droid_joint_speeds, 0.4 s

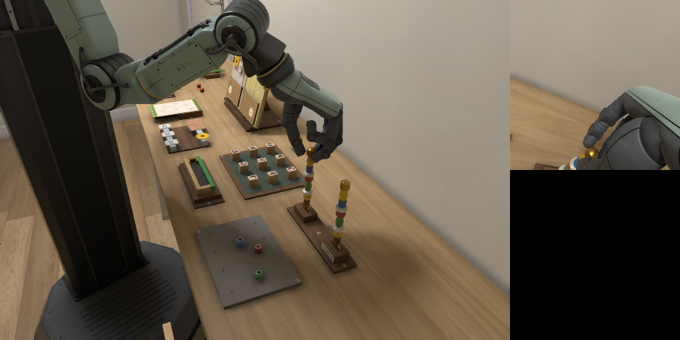R joints -21 15 105 18 -87 -25, 571 271 172, 0 0 -100, 63 77 0, 11, tips 25 40 148, 30 74 151, 2 66 150, -14 50 75. Torso joints 728. Camera 979 -216 528, -64 55 -54, 65 76 0

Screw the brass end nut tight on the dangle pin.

[0.00, 0.00, 0.00, 0.00, 0.00, 0.00, 0.96, -0.020, 0.019, -0.001, 0.003, -0.026, 0.000, 0.020, 0.003, -0.001, 0.000, 0.000, 0.000, 0.000]
